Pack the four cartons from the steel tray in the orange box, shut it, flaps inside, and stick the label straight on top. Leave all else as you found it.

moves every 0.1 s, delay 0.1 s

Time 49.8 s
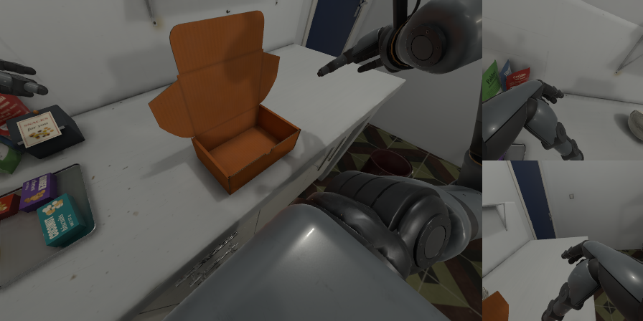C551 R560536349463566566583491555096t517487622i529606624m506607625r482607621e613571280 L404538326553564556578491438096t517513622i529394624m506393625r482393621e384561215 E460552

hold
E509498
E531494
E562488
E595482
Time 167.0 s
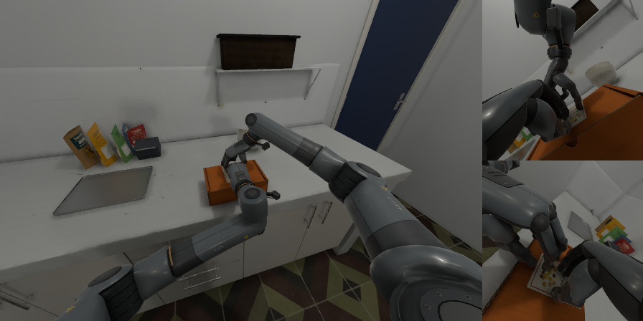C533 R495607388495600500401495485030t517523623i526570625m506570625r487540567e572567323 L499604374479574563523567429012t517467624i525439624m506439624r487460567e440601278 E483534

Rt501500500 L501501498
hold
L500500500
hold
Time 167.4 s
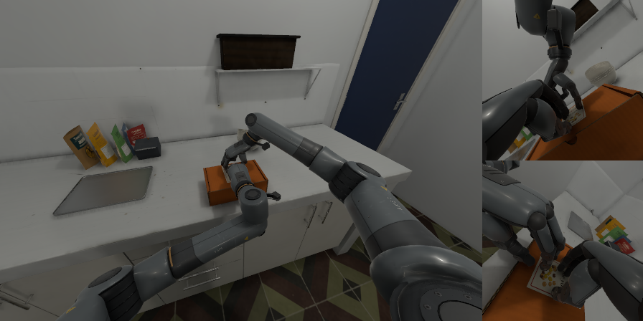C533 R495607388495600500401495485030t517523623i526570625m506570625r487540567e571567323 L500604373479574563523567429012t517467624i525439624m506439624r487460567e440601278 E483534

hold
hold
Rt502500501 L502500495
L503499490
L504499488
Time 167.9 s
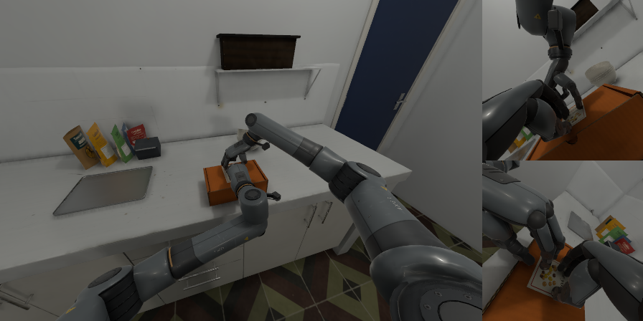C533 R495607388495600500401495485030t517524623i526570625m506570625r487540567e572567323 L500604371479574563523567429012t517467624i525439624m506439624r487460567e440602277 E483534

L503499488
R500504499 L501499487500501500500
R501502498 L497497486499503500500e488503496
R502497492 L486493483497509500500e470503491
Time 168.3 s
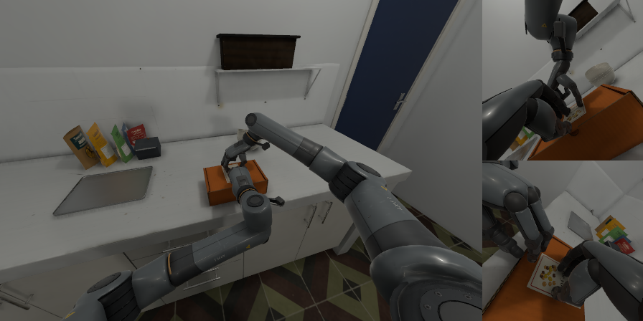C533 R495606388495600500401495485029t517524624i526570625m506570625r487540567e572567323 L501603365480574564523567429012t517467624i525439624m506439624r487460567e437604275 E483534

R504493486 L474488479496514500500e454503483
R504494481t499500500 L467484475496517499500e446501476
R505499480 L467483475496517499500e448497473
R504506486 L480490484498511499500e468497482
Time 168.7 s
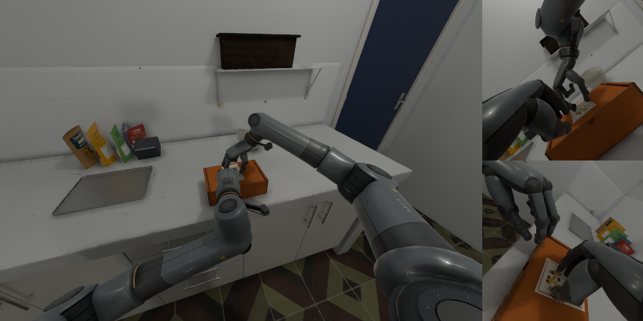C533 R497605382495600500401495485030t518524624i526570625m506570625r487540567e580568320 L490597356494578562507563422012t517467624i525439624m506439624r487460567e416604265 E483534

R503511494 L494497495
R502510499499499500500
R501505501
hold
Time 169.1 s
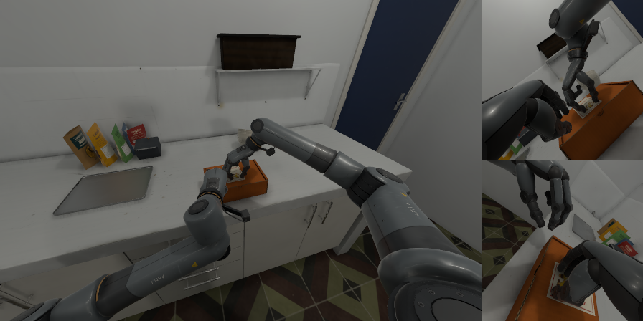C533 R497606379495600500401495485028t517526624i526570625m506570625r487540567e581569320 L487596353498579562502562421012t517467624i525439624m506439624r487460567e413604264 E483534

Rt499497500
R500502501t499495500i500502500m500503500 L497499501499500500500t500503500i500497500m500497500
R503490501500501501500t499488500i501508500m500508500 L481494498496503500500t500509500i501491500m500491500
R507476502500502501500t499484500i501509500m500510500 L463488494493506501500t500514500i501486500m500486500
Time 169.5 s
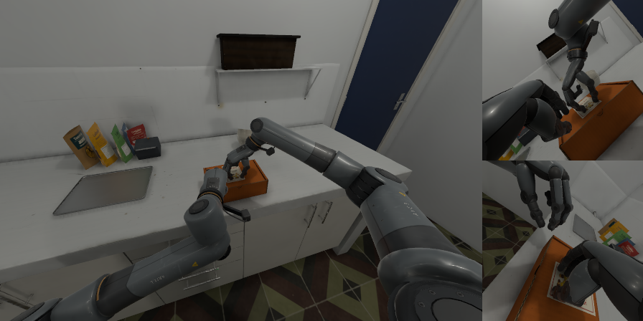C533 R498606379495600499401495485031t517523623i526571625m506571625r487540567e582568319 L486595353499579561502561421015t517469624i525438624m506437624r487460567e410603262 E483534

R520470504500507503500t500491500i501507500 L454483491493508500500t500516500i501484500m500484500e460481477
R535472506500511505500t500498500 L453482490493508500500e460477475
R546475508501514507500 L454483491492508500500e463475474
R550476509501515507500 L459485493492507501500e468474475
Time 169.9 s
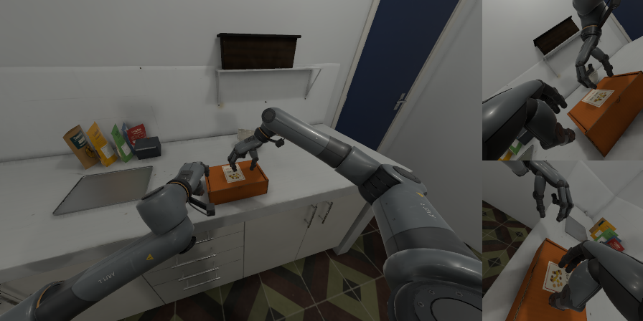C533 R509594382489599501401489497051t516512624i527579625m506580625r487540567e593564314 L467589349505585552492552415047t517485624i526421625m506421624r487460567e394594252 E483534

R550477509500516507500 L475491495
R548476509500515507500 L491496498499501500500
R548477509500515507500
R545478509500514506500
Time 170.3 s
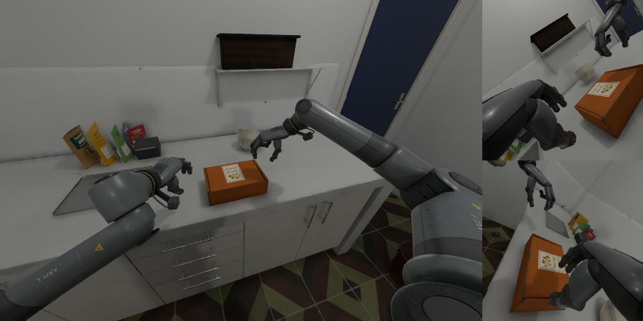C533 R530584386479598505404479520050t516513624i527580625m506580625r487540567e606559303 L457586347507588547487547413050t517486624i527420624m506420624r487460567e389590247 E483534

R528486506500509504500
hold
hold
hold
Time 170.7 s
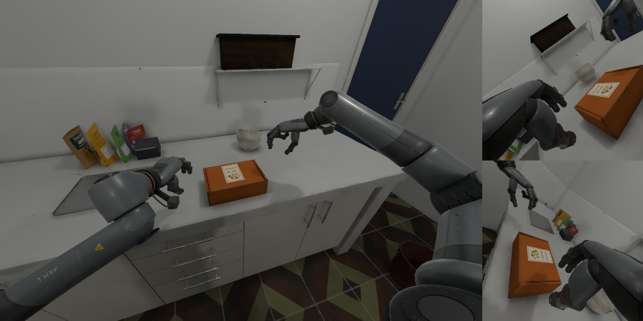C533 R539579388475597508408474530050t516513624i527580625m506580625r487540567e609557300 L457586347507588547487547413050t517486624i527420624m506420624r487460567e389590247 E483534

hold
hold
R501500499 L501499499
R501500499
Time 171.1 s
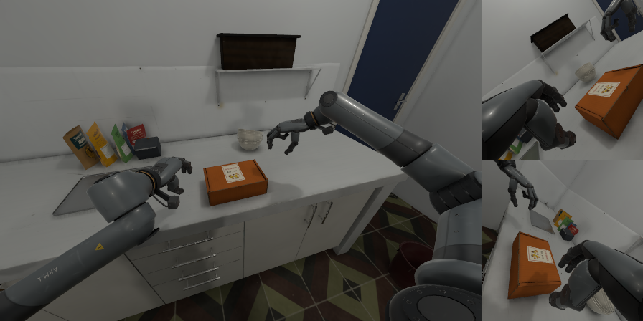C533 R539579388475597508408474530050t516513624i527580625m506580625r487540567e609557300 L457586347507588547487547413050t517486624i527420624m506420624r487460567e389590247 E483534

L500500499
hold
hold
hold
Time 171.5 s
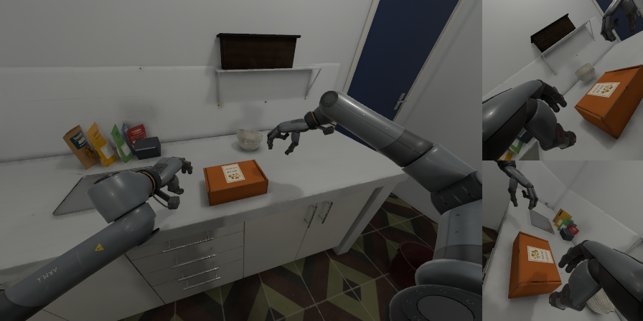C534 R540579388475597508408474530050t516513624i527580625m506580625r487540567e609557300 L458586347507588547487547413050t517486624i527420624m506420624r487460567e389590247 E483534

hold
hold
hold
hold
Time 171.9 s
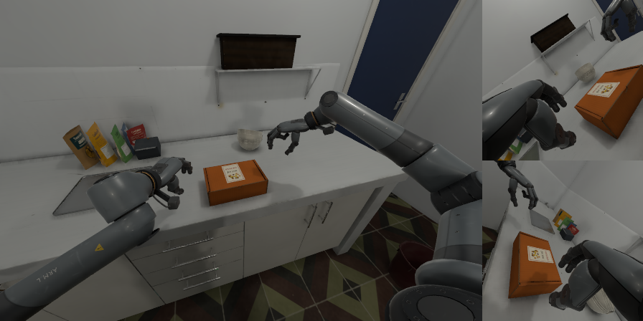C534 R540579388475597508408474530050t516513624i527580625m506580625r487540567e609557300 L458586347507588547487547413050t517486624i527420624m506420624r487460567e389590247 E483534

hold
hold
hold
hold
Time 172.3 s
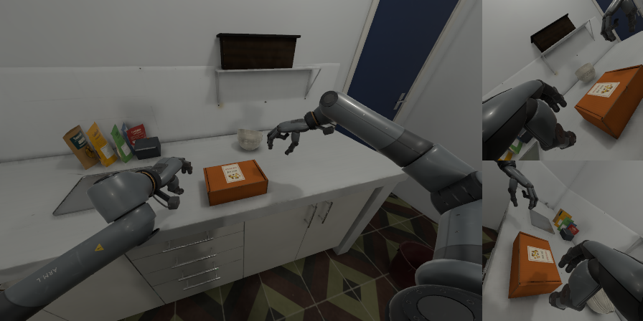C534 R540579388475597508408474530050t516513624i527580625m506580625r487540567e609557300 L458586347507588547487547413050t517486624i527420624m506420624r487460567e389590247 E483534

done
